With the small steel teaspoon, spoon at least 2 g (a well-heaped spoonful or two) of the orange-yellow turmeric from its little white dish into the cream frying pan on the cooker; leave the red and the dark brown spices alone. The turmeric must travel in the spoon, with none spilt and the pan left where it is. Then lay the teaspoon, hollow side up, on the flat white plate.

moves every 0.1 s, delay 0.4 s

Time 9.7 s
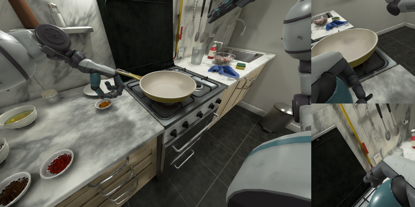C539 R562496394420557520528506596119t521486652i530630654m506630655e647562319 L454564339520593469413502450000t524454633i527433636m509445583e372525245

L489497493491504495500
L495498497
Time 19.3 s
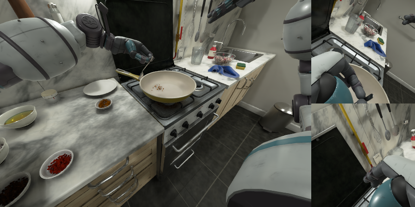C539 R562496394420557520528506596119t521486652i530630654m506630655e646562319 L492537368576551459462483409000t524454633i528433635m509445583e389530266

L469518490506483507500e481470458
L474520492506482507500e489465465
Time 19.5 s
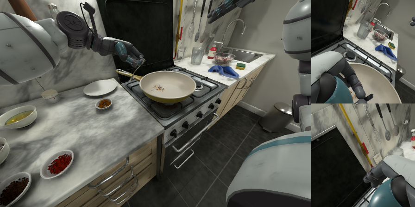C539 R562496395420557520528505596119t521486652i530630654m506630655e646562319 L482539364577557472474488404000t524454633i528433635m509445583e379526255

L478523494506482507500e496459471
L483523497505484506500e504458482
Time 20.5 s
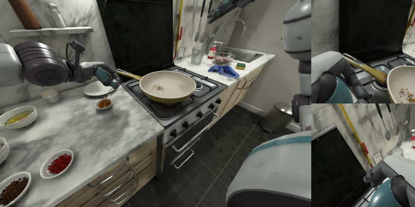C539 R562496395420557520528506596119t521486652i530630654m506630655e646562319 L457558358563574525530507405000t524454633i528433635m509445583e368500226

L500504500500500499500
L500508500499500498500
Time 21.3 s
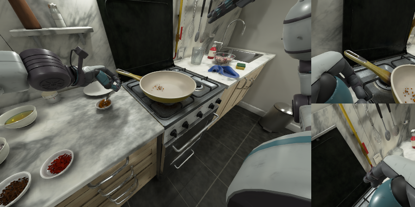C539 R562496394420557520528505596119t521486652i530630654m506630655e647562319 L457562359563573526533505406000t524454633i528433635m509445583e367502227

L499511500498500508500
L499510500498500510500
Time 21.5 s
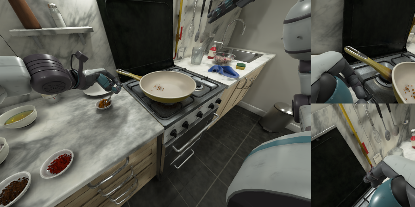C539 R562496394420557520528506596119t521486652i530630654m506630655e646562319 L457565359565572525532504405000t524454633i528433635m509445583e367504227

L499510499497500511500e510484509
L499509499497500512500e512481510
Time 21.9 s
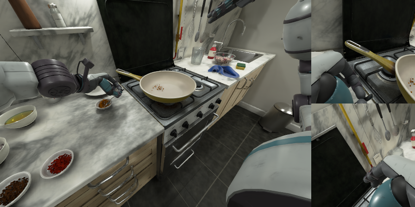C539 R562496394420557520528505596119t521486652i530630654m506630655e646562319 L457571359560577523532504405000t524454633i528433635m509445583e368504230

L498510500497500515500
L500510500496500516500e515488516
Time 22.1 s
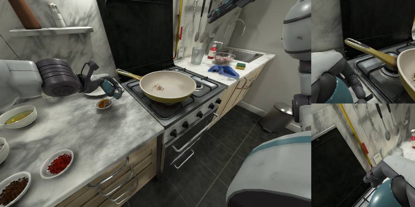C539 R562496394420557520528505596119t521486652i530630654m506630655e646562319 L456573358553582521531504405000t524454633i528433635m509445583e370501232

L501511500495500517500e515494519
L501511500495500518500e517493521
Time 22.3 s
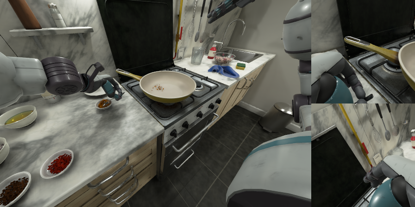C539 R562496394420557520528505596119t521486652i530630654m506630655e646562319 L455575358546587519531505405000t524454633i528433635m509445583e372498234

L501510500496500518500e518495522
L501508501496500518500e518497522
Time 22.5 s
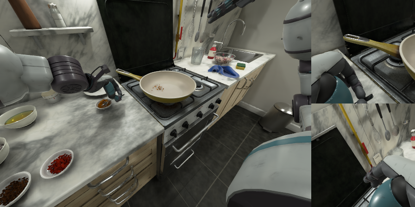C539 R562496394420557520528505596119t521486652i530630654m506630655e647562319 L455577358537591517530506405000t524454633i528433635m509445583e375495237

L502507500496500518500e520495522
L502504501496500517500e526487522
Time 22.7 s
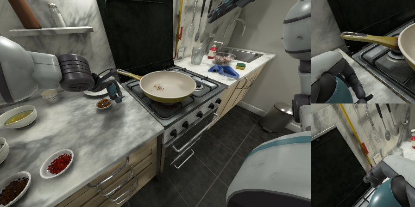C539 R562496394420557520528505596119t521486652i530630654m506630655e646562319 L454580358525596514530506405000t524454633i528433635m509445583e378493240

L504501501496500516500e523492521
L506498501496500514500e517501519
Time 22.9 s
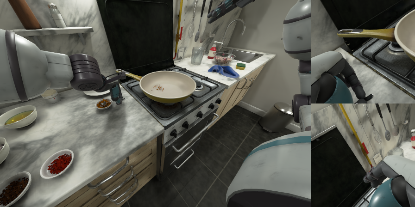C539 R562496394420557520528505596119t521486652i530630654m506630655e646562319 L454582358512599511529507405000t524454633i528433635m509445583e382492245

L505497501497500511500e511505515
L503498501498500507500e508503510
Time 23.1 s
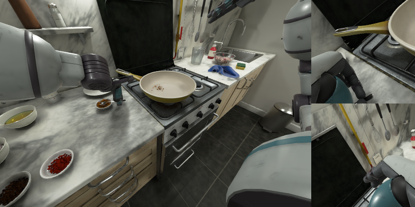C539 R562496394420557520528505596119t521486652i530630654m506630655e647562319 L453584358500600508528508404000t524454633i528433635m509445583e386491249

L502498501
L501499500500500501500
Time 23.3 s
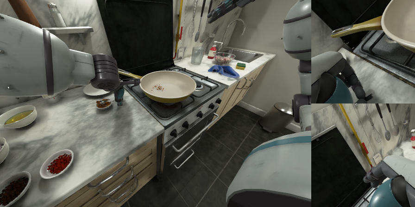C539 R562496394420557520528505596119t521486652i530630654m506630655e646562319 L454584358488599505527508404000t524454633i528433635m509445583e391489254

hold
L500500500
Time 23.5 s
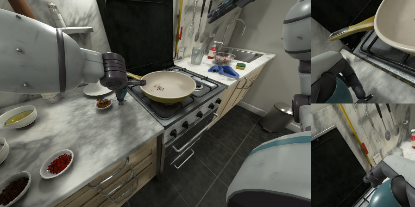C539 R562496394420557520528506596119t521486652i530630654m506630655e646562319 L454584358480598502527508404000t524454633i528433635m509445583e393491257

hold
L501499500
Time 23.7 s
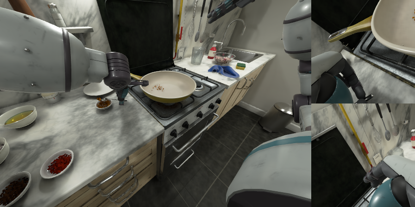C539 R562496395420557520528506596119t521486652i530630654m506630655e646562319 L455583358477597501527508404000t524454633i528433635m509445583e394491258

L503495500500502500500e496505499
L506490499500504500500e491510497
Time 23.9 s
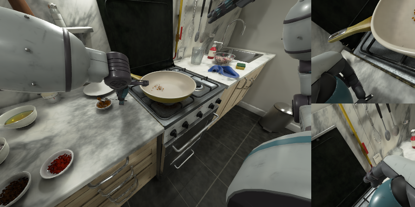C539 R562496394420557520528505596119t521486652i530630654m506630655e646562319 L455583358477597502527508404000t524454633i528433635m509445583e394491258

L510483498500507500500e491509496
L515475497500510500500
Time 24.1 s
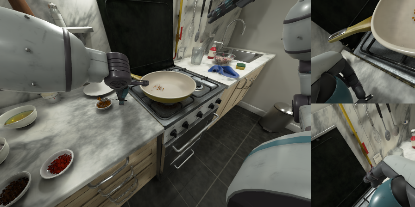C539 R562496394420557520528505596119t521486652i530630654m506630655e646562319 L455583358477597502527508404000t524454633i528433635m509445583e394491258

L520469496500514499500
L523467495500516499500
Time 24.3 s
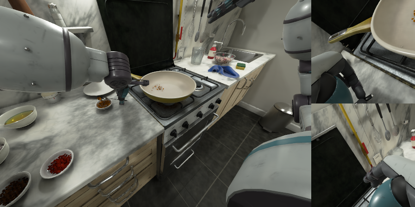C539 R562496394420557520528506596119t521486652i530630654m506630655e646562319 L455582358477597502526508404000t524454633i528433635m509445583e394491258

L524470495499516499500e498489491
L526475496499517498500e500491494
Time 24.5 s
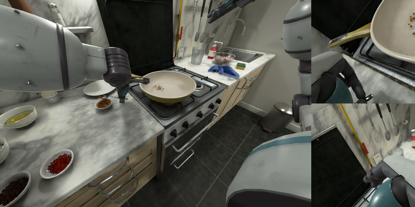C539 R562496394420557520528506596119t521486652i530630654m506630655e647562319 L457579358477597503521508403000t524454633i528433635m509445583e392493257

L527481497499517498500e501496498
L528486498499518498500
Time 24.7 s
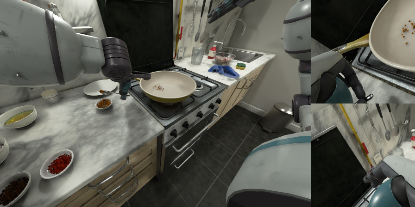C539 R562496394420557520528506596119t521486652i530630654m506630655e646562319 L462572357478597505511508401000t524454633i528433635m509445583e391491255

L530491498499518498500
L530496499499518498500e502506506
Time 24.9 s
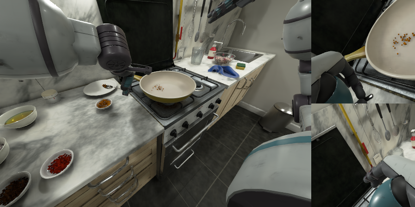C539 R562496394420557520528505596119t521486652i530630654m506630655e646562320 L467566356479597508499508400000t524454633i528433635m509445583e391489254

L530500499499519498500e502507507
L531501500499519498500
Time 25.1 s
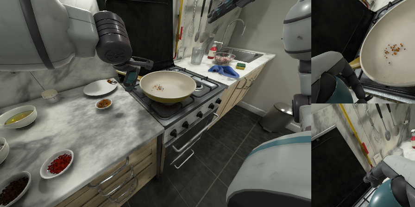C539 R562496394420557520528505596119t521486652i530630654m506630655e646562319 L473561355481598510487507401000t524454633i528433635m509445583e391488253

L530502500499519498500
L529503501499519498500
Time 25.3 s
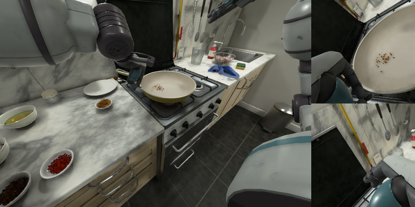C539 R562496394420557520528505596119t521486652i530630654m506630655e646562319 L479559355483598512473507404000t524454633i528433635m509445583e391489254

L528502502499519498500
L527502502499519498500e507515514
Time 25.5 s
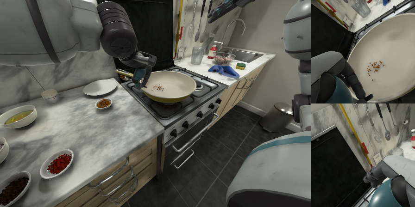C539 R562496394420557520528505596119t521486652i530630654m506630655e646562319 L486559355485598513460506408000t524454633i528433635m509445583e392490255

L526501503500519498500e508517515
L526501503499518498500
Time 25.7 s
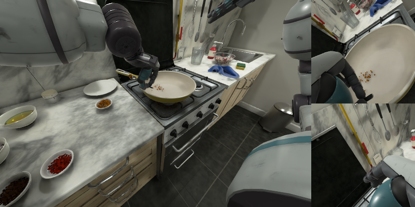C539 R562496394420557520528505596119t521486652i530630654m506630655e646562319 L493559355488598514448506415000t524454633i528433635m509445583e393493258

L524501504498516497500
L522500506497512495500
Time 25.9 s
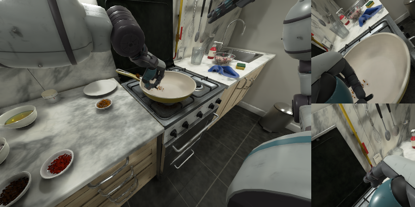C539 R562496394420557520528505596119t521486652i530630654m506630655e647562319 L499560356491598515436506423000t524454633i528433635m509445583e394497261

L519498506495507492500
L517496506492503490500
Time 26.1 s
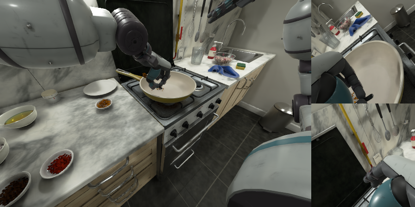C539 R562496394420557520528505596119t521486652i530630654m506630655e646562319 L505560356494599516426506433000t524454633i528433635m509445583e396500264

L515493507490497488500e505520509
L513492509488492486500e503517506
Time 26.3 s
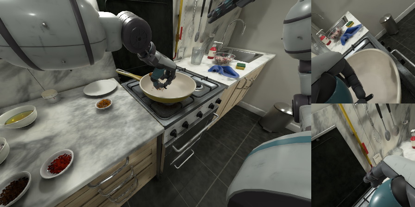C539 R562496394420557520528505596119t521486652i530630654m506630655e646562319 L510560357498599515419507442000t524454633i528433635m509445583e398505268

L510491510486489484500e503517506
L507491511485488483500e500520504
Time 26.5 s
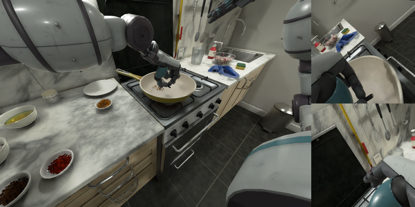C539 R562496394420557520528505596119t521486652i530630654m506630655e646562319 L515560358504599511416509447000t524454633i528433635m509445583e399511272

L505491512485488483500e498520502
L504492512486487483500e498517501
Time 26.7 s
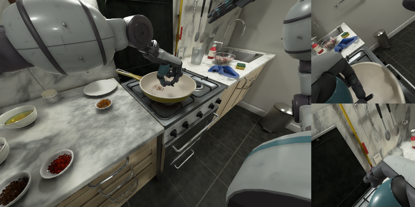C539 R562496394420557520528505596119t521486652i530630654m506630655e646562319 L518559359512599504417513445000t524454633i528433635m509445583e401515274

L503493513486487483500e497517500
L502492514486487483500
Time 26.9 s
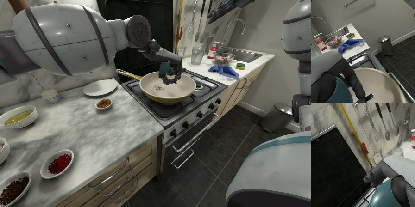C539 R562496395420557520528505596119t521486652i530630654m506630655e646562319 L521557361524597495424516437000t524454633i528433635m509445583e401519275

L500495514485487483500
L498494516485487483500
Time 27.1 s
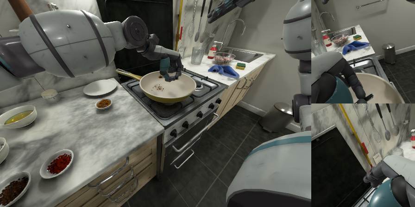C539 R562496394420557520528505596119t521486652i530630654m506630655e646562319 L523554363537592488432518429000t524454633i528433635m509445583e402523276

L496496515485488483500
L495497514485488483500e495516497
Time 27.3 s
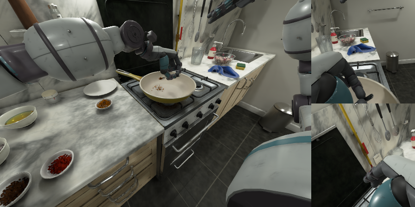C539 R562496395420557520528505596119t521486652i530630654m506630655e646562319 L524552366549585482441518421000t524454633i528433635m509445583e401526276

L492497514485487484500
L489498514485487484500
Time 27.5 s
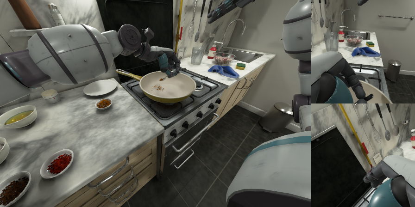C539 R562496394420557520528505596119t521486652i530630654m506630655e646562319 L525550369561576479451515414000t524454633i528433635m509445583e400530276

L486498513486487483500
L483499513486487483500
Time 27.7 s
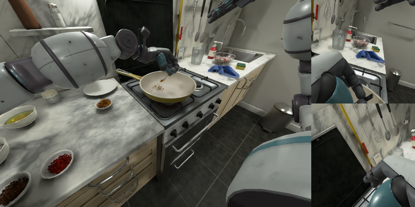C539 R562496394420557520528505596119t521486652i530630654m506630655e646562319 L524549372572565477461511409000t524454633i528433635m509445583e400535276

L481500512485487483500
L481501510485488484500e487506488
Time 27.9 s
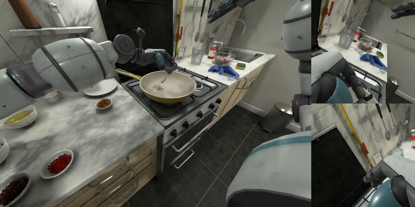C539 R562496394420557520528506596119t521486652i530630654m506630655e646562319 L523547375582553477470505405000t524454633i528433635m509445583e398537275

L483502508488490487500
L488501505492493491500
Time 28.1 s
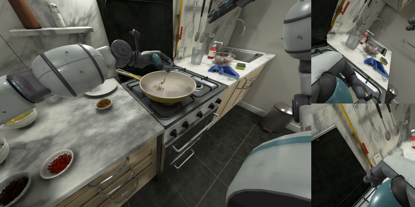C539 R562496394420557520528505596119t521486652i530630654m506630655e646562319 L520546378590540480480497402000t524454633i528433635m509445583e396541273

L494502503496496495500
hold
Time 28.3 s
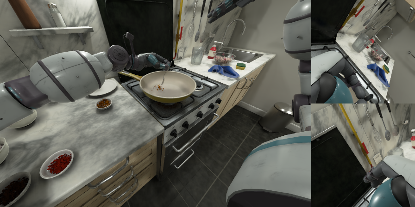C539 R562496394420557520528505596119t521486652i530630654m506630655e647562319 L517546381596526486488489401000t524454633i528433635m509445583e394544271

hold
hold
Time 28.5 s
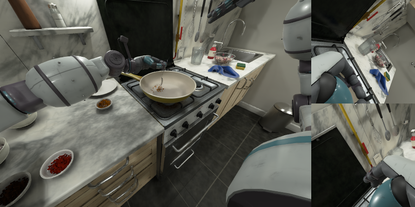C539 R562496395420557520528505596119t521486652i530630654m506630655e646562319 L513546383599514491494480402000t524454633i528433635m509445583e392545269

hold
hold
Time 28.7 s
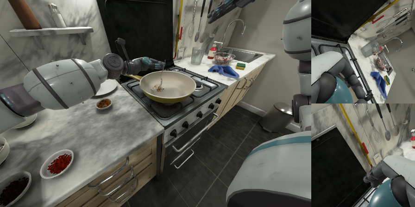C539 R562496395420557520528505596119t521486652i530630654m506630655e646562319 L511546384599510494496477403000t524454633i528433635m509445583e391546268

L499495500500501505500
L497489500501503511500
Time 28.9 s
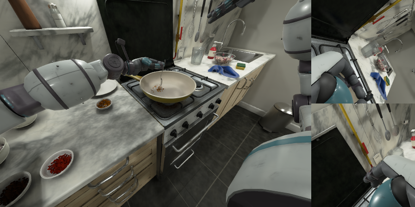C539 R562496395420557520528506596119t521486652i530630654m506630655e646562319 L511546384599510494497477403000t524454633i528433635m509445583e391546268

L494483501502504517500
L491484501502505521500
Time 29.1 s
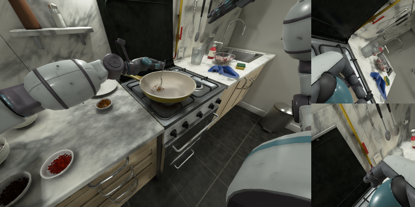C539 R562496395420557520528505596119t521486652i530630654m506630655e646562319 L511546384599510494497477403000t524454633i528433635m509445583e391546268

L485485501502505523500
L480489502502505522500e507453498
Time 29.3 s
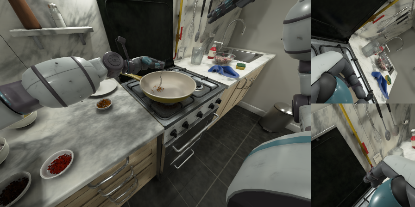C539 R562496395420557520528506596119t521486652i530630654m506630655e647562319 L511545384599514493497477403000t524454633i528433635m509445583e391544268

L474493503502504520500e505459496
L470496503502503519500e504467495
